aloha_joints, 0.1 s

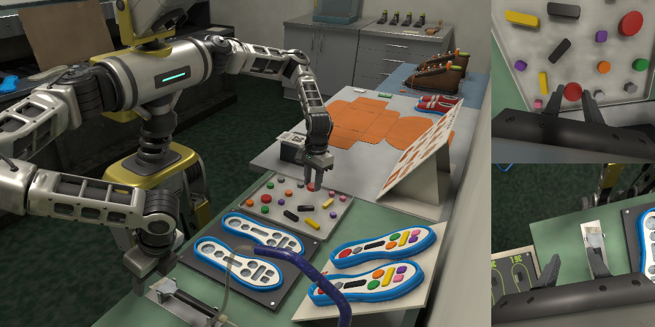R joints 91 66 -112 112 -86 83 -140, 326 -305 926, -29 -3 -96, -8 100 0, 50. L joints 59 66 -86 110 69 -72 119, 370 301 856, 0 0 -100, -95 30 0, 34. Torso joints 478. Base. Camera 806 -603 1512, -53 68 -51, 79 61 -1
[1.031, 1.150, -1.499, 1.919, 1.207, -1.257, 2.081, 0.31, 1.586, 1.143, -1.958, 1.949, -1.507, 1.451, -2.439, 0.45, 0.478, 0.000, 0.000, 0.000]

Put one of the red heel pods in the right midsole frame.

[1.027, 1.067, -1.485, 2.006, 1.161, -1.333, 2.293, 0.26, 1.586, 1.143, -1.958, 1.949, -1.507, 1.451, -2.439, 0.45, 0.478, 0.000, 0.000, 0.000]
